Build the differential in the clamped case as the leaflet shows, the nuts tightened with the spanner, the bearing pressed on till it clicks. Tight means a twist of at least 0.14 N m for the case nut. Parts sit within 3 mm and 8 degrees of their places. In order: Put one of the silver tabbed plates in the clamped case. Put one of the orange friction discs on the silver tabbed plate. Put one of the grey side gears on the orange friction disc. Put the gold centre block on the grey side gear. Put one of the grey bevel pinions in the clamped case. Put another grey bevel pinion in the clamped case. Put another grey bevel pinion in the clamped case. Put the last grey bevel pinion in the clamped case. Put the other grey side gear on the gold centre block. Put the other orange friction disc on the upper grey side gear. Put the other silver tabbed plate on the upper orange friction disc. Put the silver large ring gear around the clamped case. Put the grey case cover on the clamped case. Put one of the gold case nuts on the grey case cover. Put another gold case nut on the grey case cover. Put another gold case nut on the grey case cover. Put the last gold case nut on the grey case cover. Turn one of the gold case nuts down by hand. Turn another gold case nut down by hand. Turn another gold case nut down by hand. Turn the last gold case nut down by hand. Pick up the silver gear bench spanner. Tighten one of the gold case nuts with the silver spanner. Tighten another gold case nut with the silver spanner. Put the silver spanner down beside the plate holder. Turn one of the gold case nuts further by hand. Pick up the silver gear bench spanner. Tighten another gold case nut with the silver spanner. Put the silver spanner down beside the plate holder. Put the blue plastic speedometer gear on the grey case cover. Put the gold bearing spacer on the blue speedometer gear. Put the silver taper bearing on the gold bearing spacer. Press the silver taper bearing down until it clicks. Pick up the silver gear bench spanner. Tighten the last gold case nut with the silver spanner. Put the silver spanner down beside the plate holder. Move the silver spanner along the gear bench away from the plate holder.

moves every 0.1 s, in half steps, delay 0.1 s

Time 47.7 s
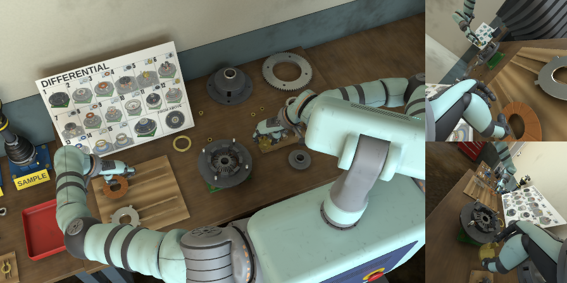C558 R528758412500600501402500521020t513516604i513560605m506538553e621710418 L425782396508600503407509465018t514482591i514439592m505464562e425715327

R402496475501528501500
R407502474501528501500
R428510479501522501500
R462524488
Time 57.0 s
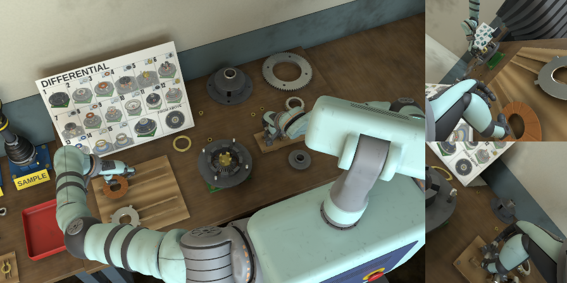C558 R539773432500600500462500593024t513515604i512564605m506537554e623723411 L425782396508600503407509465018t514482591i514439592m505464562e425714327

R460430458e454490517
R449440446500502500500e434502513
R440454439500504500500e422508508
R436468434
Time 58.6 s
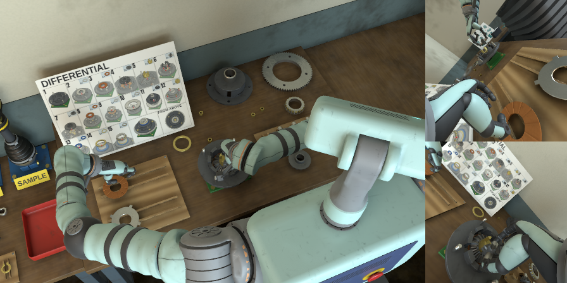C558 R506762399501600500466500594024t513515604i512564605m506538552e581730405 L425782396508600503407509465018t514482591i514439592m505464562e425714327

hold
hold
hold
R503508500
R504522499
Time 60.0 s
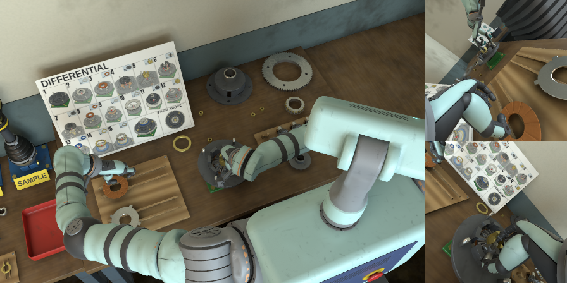C558 R506770399501600500466500594025t512514604i512564605m506538552e583731405 L425782396508600503407509465018t514482591i514439592m505464562e425714327

Rt500499500i500501500
Rt500499500i500502500
Rt500498500i500502500
hold
Rt500499500
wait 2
R501482499
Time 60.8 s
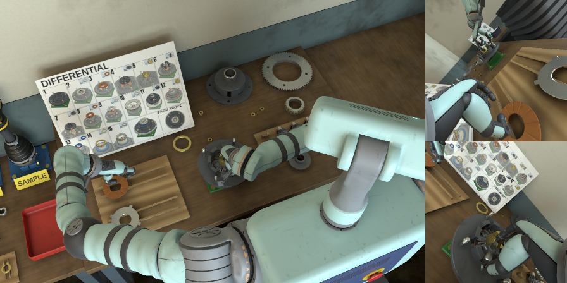C558 R506770399501600500466500594029t513511604i512567605m506538552e583731405 L425782396508600503407509465018t514482591i514439592m505464562e425714327

R504466499
R508452503m500499504
R519446512m500498506
R546464537500498500500m500499507e545480527
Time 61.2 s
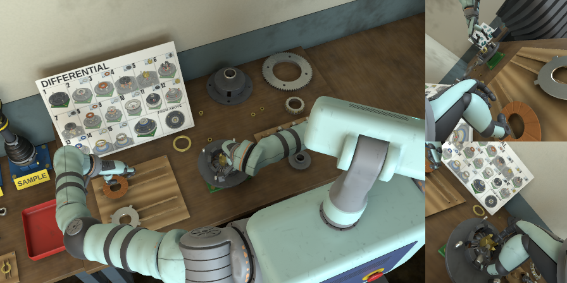C558 R508761400501600500466500594028t513511604i512567605m506537556e584729407 L425782396509600503407509465018t514482591i514439592m505464562e425714327

R572488556m500500505e582478534
R583504565500498500500m500500504
R584512567500496500500i501500500
R583518565
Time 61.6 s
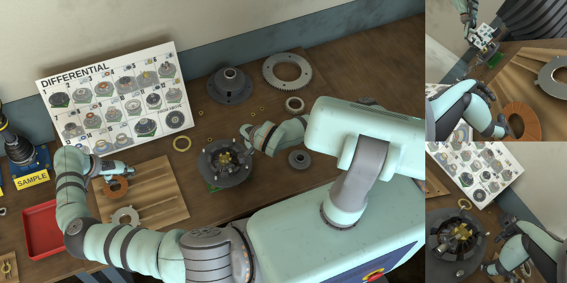C558 R524761414500600500464500593028t513511604i512567605m506536562e604725412 L425782396508600503407509465018t514482591i514439592m505464562e425714327

R581524564500498500500
R580528563500496500500
R580532563e587472492
R577532562503498500500e577470490
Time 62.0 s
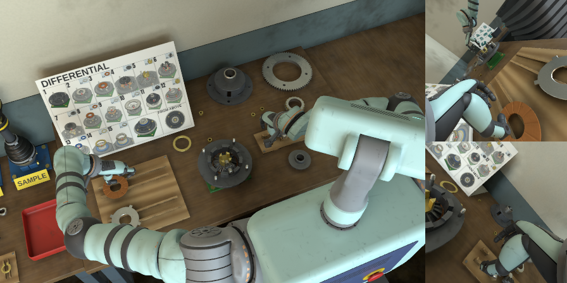C558 R541768428500600500462500592028t513511604i513567605m506536562e625720411 L425782396508600503407509465018t514482591i514439592m505464562e425714327

R570530558501498501500
R550530538500498500500
R526526517
R510516505
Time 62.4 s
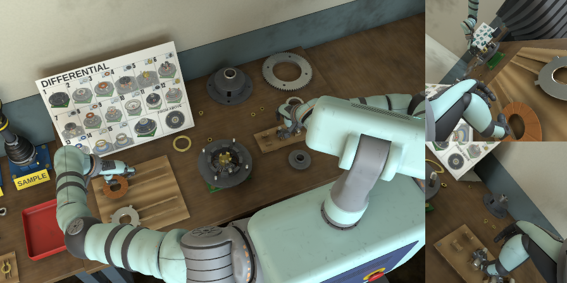C558 R552775437500600500460500592028t513511604i513567605m506536562e635718409 L425782396508600503407509465018t514482591i514439592m505464562e425714327

hold
hold
R500496497
hold
hold
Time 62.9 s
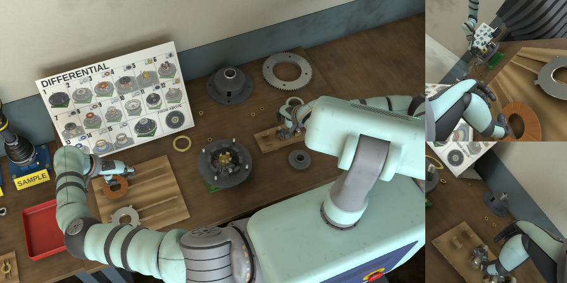C558 R552775437500600501461500592028t513511604i513567605m506536562e635718409 L425782396508600503407509465018t514482591i514439592m505464562e425714327

R500508497t500496500i500504500
R499518496
R500522494
R502524496
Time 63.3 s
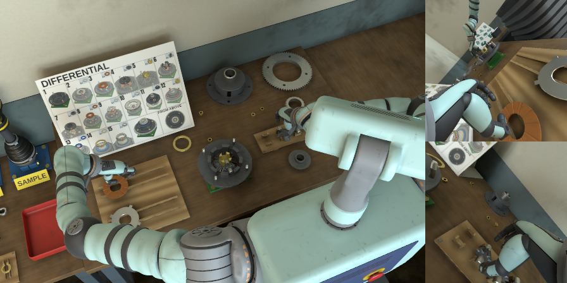C558 R552779437501600501461500592033t513508604i513571605m506536562e635720408 L425782396508600503407509465018t514482591i514439592m505464562e425714327

R502520496
R501514499
R501508499
hold
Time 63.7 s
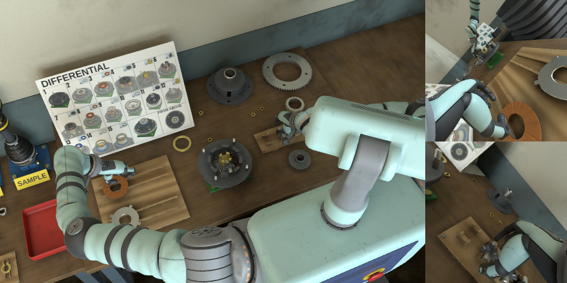C558 R552783437501600501461500592034t512508604i513571605m506536562e634722407 L425782396508600503407509465018t514482591i514439592m505464562e425714327

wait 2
Rt500506500i500495500
hold
Rt500506500i500495500
Rt500504500i500495500
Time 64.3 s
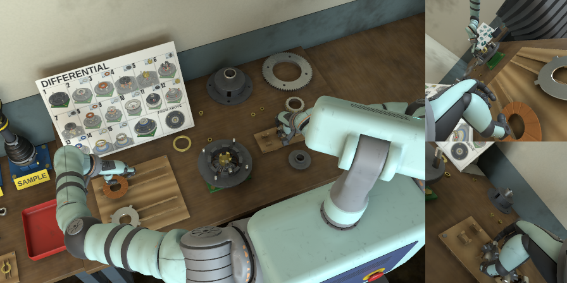C558 R552783437500600501461500592027t513512604i513567605m506536562e634722407 L425782396508600503407509465018t514482591i514439592m505464562e425714327

Rt500504500i500495500
hold
Rt501509499i501492499m500500498
Rt501514498i501487498m500500497
hold
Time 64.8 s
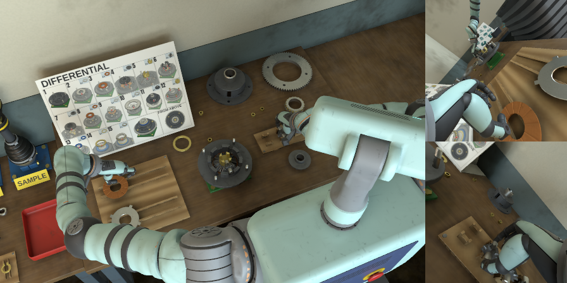C558 R552783437500600501461500592024t513514604i513565606m506536560e634722407 L425782396508600503407509465018t514482591i514439592m505464562e425714327

Rt501515497i501485497m500500497
hold
Rm500500497
hold
R501490499
R501478499m500500497
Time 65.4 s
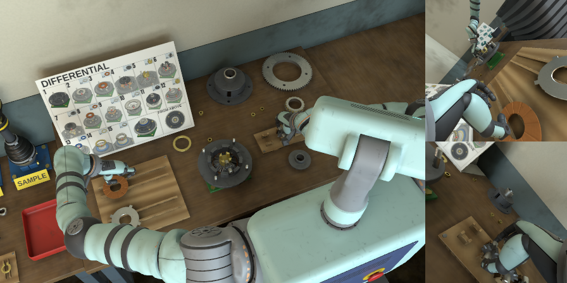C558 R552783437500600501461500592023t513515604i512564605m506536556e634722407 L425782396508600503407509465018t514482591i514439592m505464562e425714327

R501458499
R500438497
R485432489500484500500
R462440472500460500500m500501499e492460524
